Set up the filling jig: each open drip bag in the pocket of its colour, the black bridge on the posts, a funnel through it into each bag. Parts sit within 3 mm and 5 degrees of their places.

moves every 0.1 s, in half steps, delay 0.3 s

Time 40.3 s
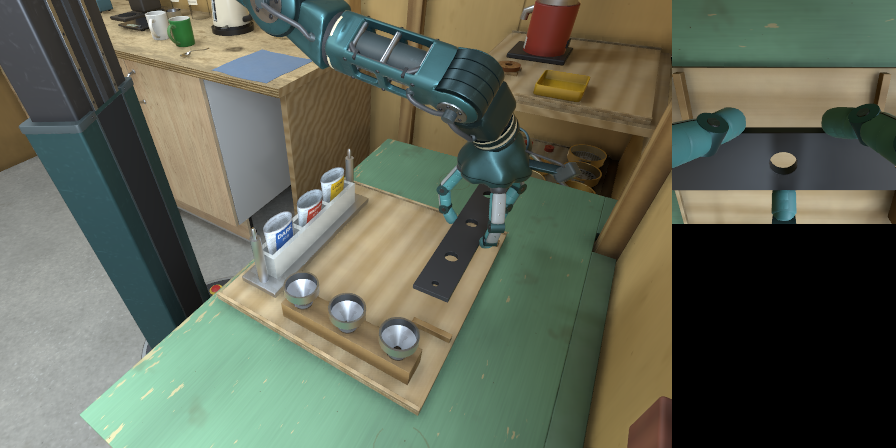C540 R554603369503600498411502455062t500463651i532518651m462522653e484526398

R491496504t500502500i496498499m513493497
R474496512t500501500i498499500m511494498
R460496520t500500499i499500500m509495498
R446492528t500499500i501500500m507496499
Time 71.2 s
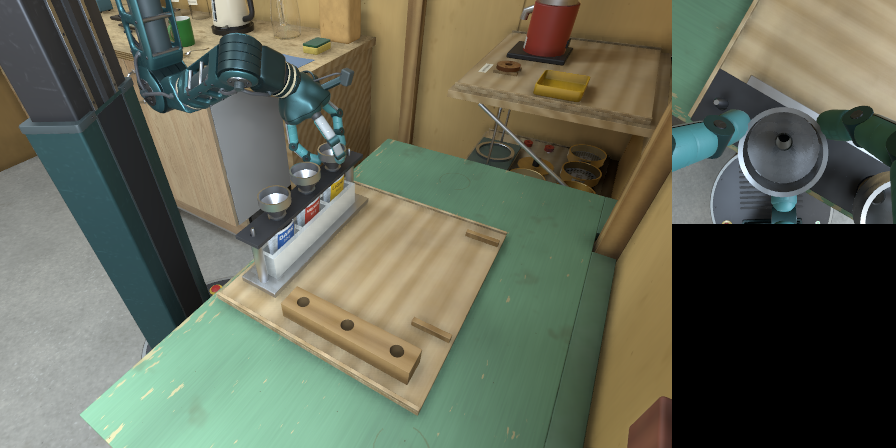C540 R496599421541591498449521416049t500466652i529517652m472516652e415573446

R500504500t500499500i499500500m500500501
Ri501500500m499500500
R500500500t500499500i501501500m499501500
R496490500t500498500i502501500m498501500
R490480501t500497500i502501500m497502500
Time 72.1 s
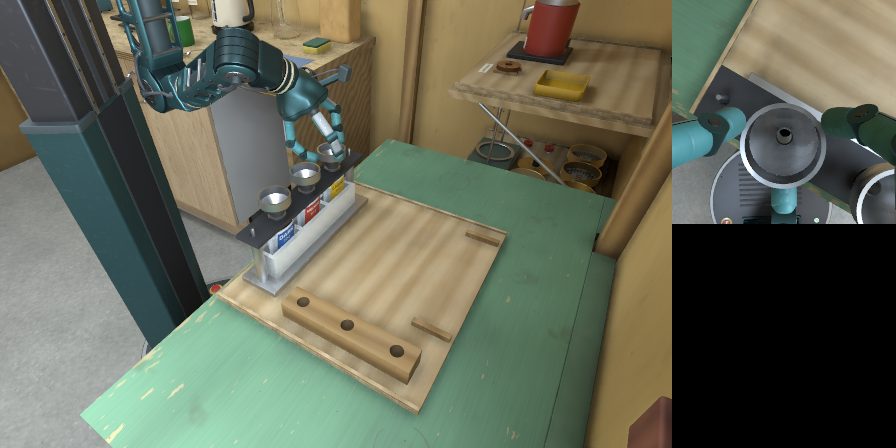C540 R494597421541591498449521416057t500462652i532519652m469518652e415573446

R510416492500500481500t500485500i514508500m486508500
R521408484498500476500
R528418480499500478500
R531440479499500483500
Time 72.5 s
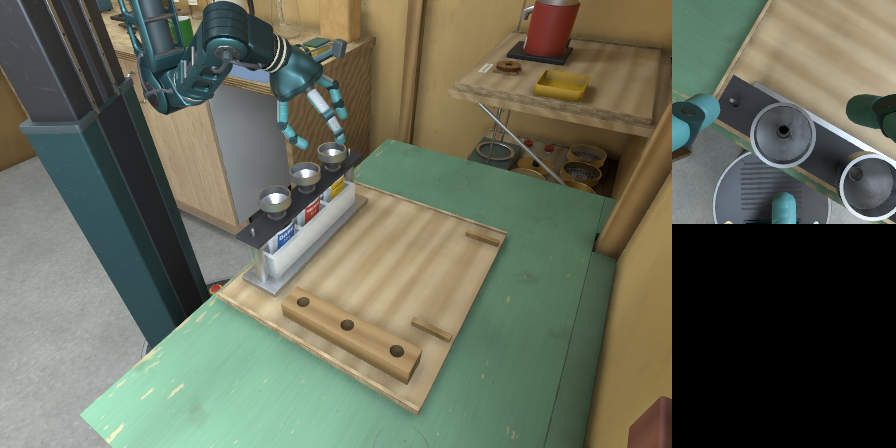C540 R494585421546589498451524416098t500442652i549529652m451529652e417573445

R524466484499500490500
R511486493
hold
hold
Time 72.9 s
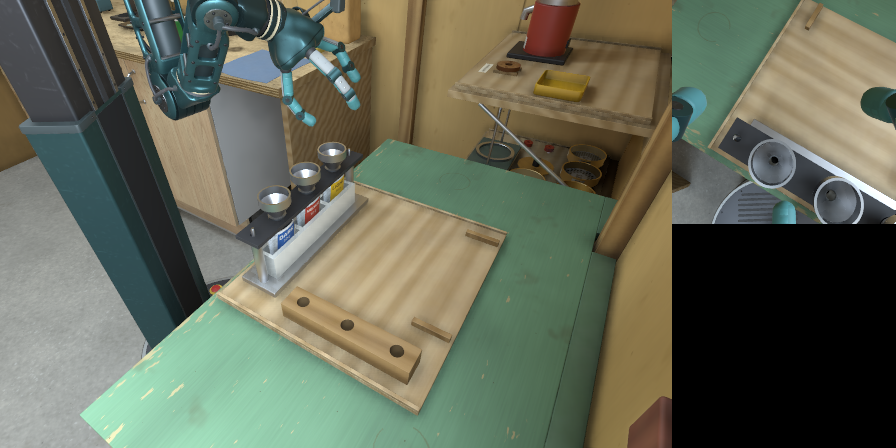C540 R500569417558581497454530416111t500436652i555532652m445532652e424573438

hold
hold
hold
hold
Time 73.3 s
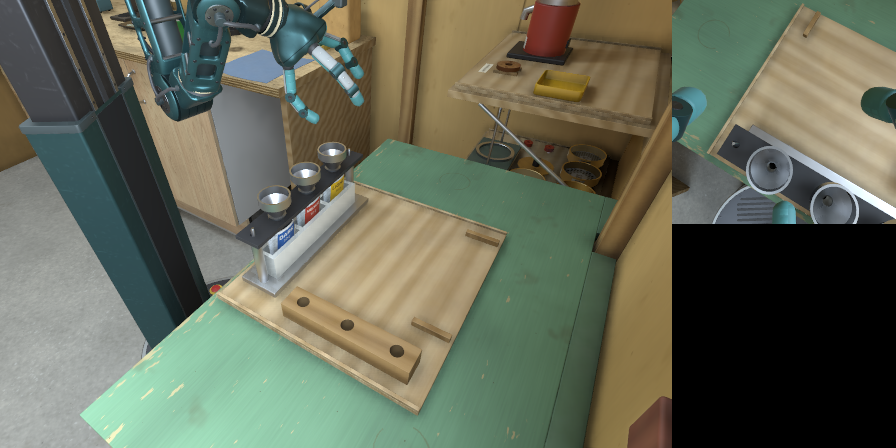C540 R501568417559581497455530416111t500436652i555532652m445532652e425573437

hold
R500500500
hold
hold
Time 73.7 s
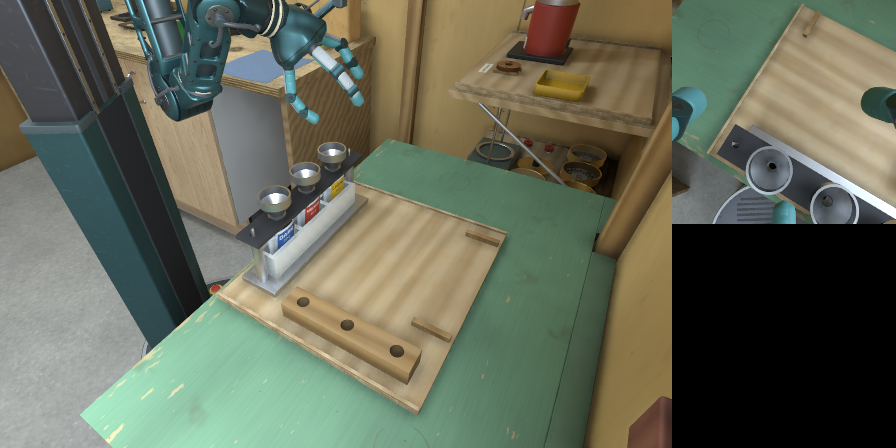C540 R501568416559581497455530416111t500436652i555532652m445532652e425573437

hold
hold
hold
hold
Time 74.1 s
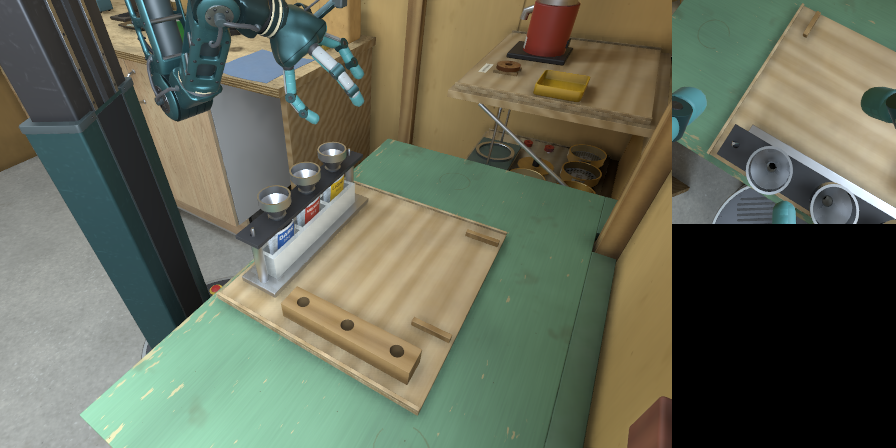C540 R501568416559581497455530416111t500436652i555532652m445532652e425573437

hold
hold
hold
hold
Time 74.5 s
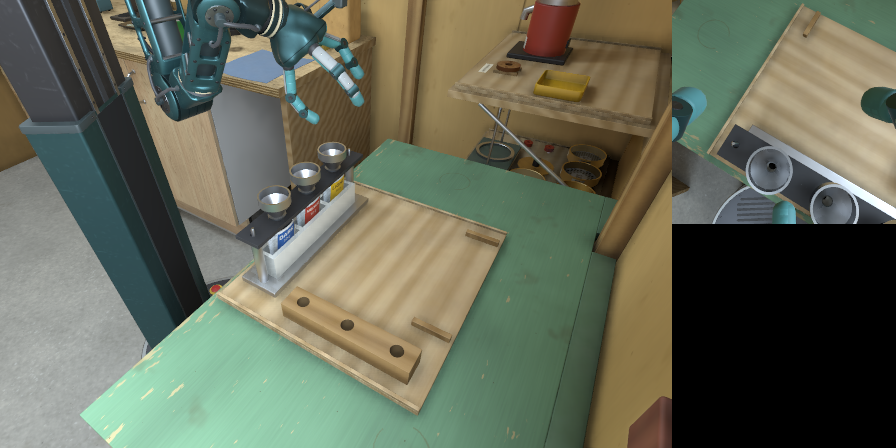C540 R501568416559581497455530416111t500436652i555532652m445532652e425573437

done
